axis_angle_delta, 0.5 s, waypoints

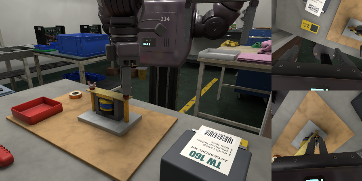R 510 13 122, 0 0 -100, 84 55 0, 12. L 451 211 251, 0 0 -100, 0 -100 0, 110. Base. Camera 916 186 288, -88 -32 -36, -34 94 -1

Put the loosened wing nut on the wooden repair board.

right position: -0.7 0.5 1.2; rotation: 0.00 0.01 -1.00 4.2; gripper: 0.0
left position: 0.0 0.0 0.0; rotation: 0.71 -0.70 0.01 0.1
base: 0.0 0.0 0.0
